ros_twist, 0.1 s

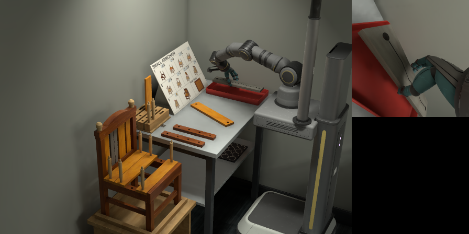R 496 -277 380, -40 1 -92, -2 -100 -1, 52, tips 13 7 105, 18 71 105, 4 72 105. Base. Camera -732 2514 1782, 44 -76 -47, -87 -50 0

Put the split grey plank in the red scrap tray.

twist: {linear: {x: 0.000, y: 0.000, z: 0.000}, angular: {x: 0.00, y: 0.00, z: 0.00}}
gripper: {position: 0.037}
thumb: {thumb_x: 0.000, thumb_y: 0.000, thumb_z: 0.000}
index: {index_x: 0.000, index_y: 0.000, index_z: 0.000}
middle: {middle_x: 0.000, middle_y: 0.000, middle_z: 0.000}
cmd_vel: {linear: {x: 0.000, y: 0.000}, angular: {z: 0.00}}
